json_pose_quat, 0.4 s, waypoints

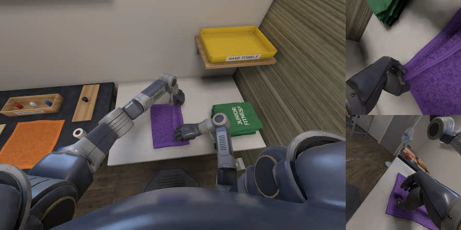R 315 -77 846, 0 35 -94, -1 94 35, 32, tips 15 23 124, 21 70 126, 4 70 125, -13 70 122, -28 72 109. L 563 -65 844, 19 34 -92, -1 94 35, 32, tips 15 -23 124, 21 -70 125, 4 -70 125, -13 -70 121, -28 -72 110. Base. Head -6 60. Camera 100 -8 1510, 49 -5 -87, -11 -99 0
{"right": {"position": [0.315, -0.077, 0.846], "rotation": [0.001, -0.003, 0.984, 0.176], "gripper": 0.032, "thumb": [0.015, 0.023, 0.124], "index": [0.021, 0.070, 0.126], "middle": [0.004, 0.070, 0.125], "ring": [-0.013, 0.070, 0.122], "little": [-0.028, 0.072, 0.109]}, "left": {"position": [0.563, -0.065, 0.844], "rotation": [0.093, 0.014, 0.980, 0.177], "gripper": 0.032, "thumb": [0.015, -0.023, 0.124], "index": [0.021, -0.070, 0.125], "middle": [0.004, -0.070, 0.125], "ring": [-0.013, -0.070, 0.121], "little": [-0.028, -0.072, 0.110]}, "base": [0.000, 0.000, 0.000], "head": [-0.106, 1.048]}

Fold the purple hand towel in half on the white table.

{"right": {"position": [0.315, -0.066, 0.889], "rotation": [-0.001, -0.002, 0.996, 0.088], "index": [0.021, 0.070, 0.125], "middle": [0.004, 0.071, 0.125], "ring": [-0.012, 0.071, 0.122]}, "left": {"position": [0.562, -0.051, 0.888], "rotation": [0.079, 0.006, 0.991, 0.105], "middle": [0.004, -0.070, 0.126], "ring": [-0.012, -0.070, 0.121], "little": [-0.027, -0.072, 0.110]}, "base": [0.000, 0.000, 0.001]}
